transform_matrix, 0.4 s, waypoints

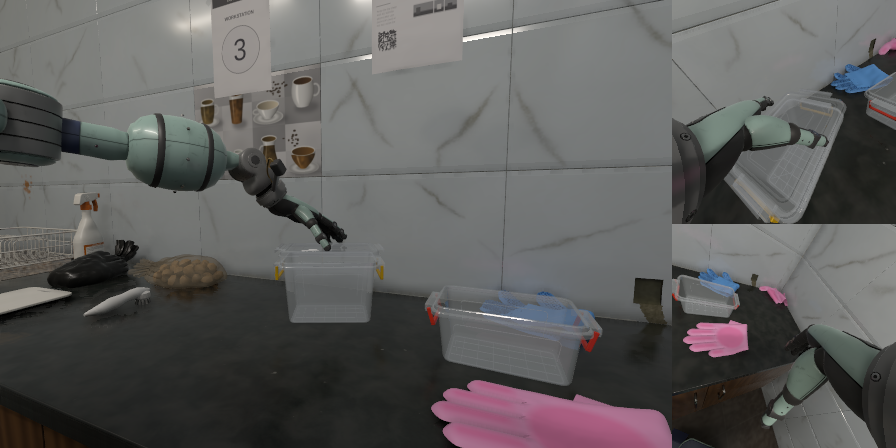R 447 77 1151, 0 0 -100, 100 0 0, 96, tips 15 -12 123, 21 106 124, 4 106 125, -13 107 122. L 503 681 994, 16 -27 -95, -88 -48 -1, 96, tips 70 -28 115, 27 -143 97, 4 -153 102, -13 -133 102. Camera 298 60 1117, 38 92 -9, 93 -38 -1
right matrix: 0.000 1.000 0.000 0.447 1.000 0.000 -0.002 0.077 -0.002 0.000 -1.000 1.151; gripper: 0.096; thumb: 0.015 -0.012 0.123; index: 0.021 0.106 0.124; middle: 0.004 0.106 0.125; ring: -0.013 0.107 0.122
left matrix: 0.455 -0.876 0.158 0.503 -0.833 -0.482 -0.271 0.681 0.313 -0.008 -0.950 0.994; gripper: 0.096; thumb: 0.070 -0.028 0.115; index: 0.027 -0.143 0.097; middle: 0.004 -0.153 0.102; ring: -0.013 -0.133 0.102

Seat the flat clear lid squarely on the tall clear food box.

right matrix: 0.000 1.000 0.001 0.447 1.000 0.000 -0.001 0.077 -0.001 0.001 -1.000 1.151
left matrix: 0.457 -0.875 0.158 0.502 -0.833 -0.484 -0.269 0.682 0.312 -0.009 -0.950 0.985; gripper: 0.090; thumb: 0.066 -0.037 0.116; ring: -0.010 -0.127 0.106
